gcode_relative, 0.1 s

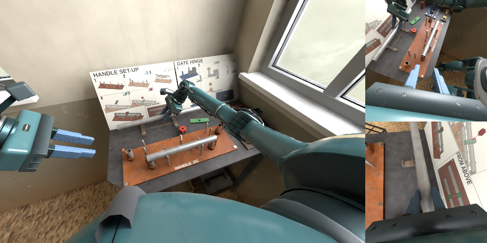R 626 -111 58, 15 59 -80, 98 -1 18, 27. L 354 128 265, 11 -64 -76, -99 -17 0, 33. Base. Head -20 45. Camera 107 -28 528, 66 -25 -70, -35 -94 0

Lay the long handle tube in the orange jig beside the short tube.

T1 G91 G1 X-12.8 Y-2.5 Z18.2 A0.1 B0.5 C-0.1 S0.0
